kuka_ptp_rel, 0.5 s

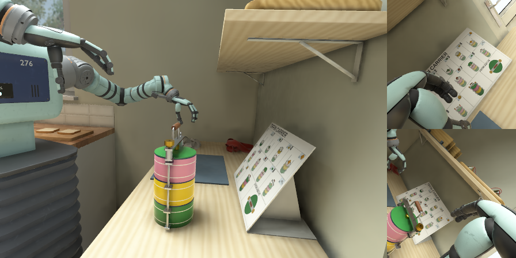R joints 66 56 -38 136 81 -75 65, 382 -26 1268, 27 33 -91, 58 70 42, 81, tips 13 -10 103, 20 89 104, 5 90 105. L joints -20 68 27 123 78 -66 44, 385 458 1123, 26 -6 -96, -96 -9 -25, 40, tips 13 -13 104, 20 -65 105, 5 -66 105. Torso joints 376. Base. Camera 768 -348 1259, -39 90 -19, 91 41 4

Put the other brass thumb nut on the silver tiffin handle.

R: PTP_REL {A1 -0.11, A2 -0.05, A3 -0.04, A4 -0.05, A5 -0.12, A6 0.05, A7 -0.08}
L: PTP_REL {A1 -11.39, A2 -9.06, A3 9.26, A4 -8.22, A5 3.10, A6 3.04, A7 -13.08}
L: GRIP(39.6)
